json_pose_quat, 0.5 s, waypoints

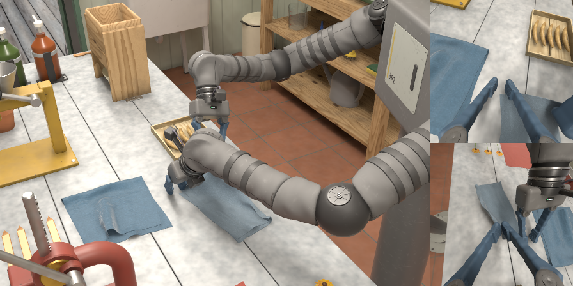R 561 -15 939, 1 65 -76, 90 32 29, 1. L 663 -9 880, 29 -54 -79, -89 -45 -2, 18. Camera 640 1046 1701, -7 -83 -55, -99 10 -3
{"right": {"position": [0.561, -0.015, 0.939], "rotation": [0.179, -0.502, -0.792, -0.298], "gripper": 0.001}, "left": {"position": [0.663, -0.009, 0.880], "rotation": [0.163, 0.804, -0.497, 0.284], "gripper": 0.018}}

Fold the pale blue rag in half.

{"right": {"position": [0.568, -0.011, 0.948], "rotation": [0.180, -0.502, -0.792, -0.297], "gripper": 0.000}, "left": {"position": [0.664, -0.007, 0.878], "rotation": [0.162, 0.804, -0.497, 0.284]}}
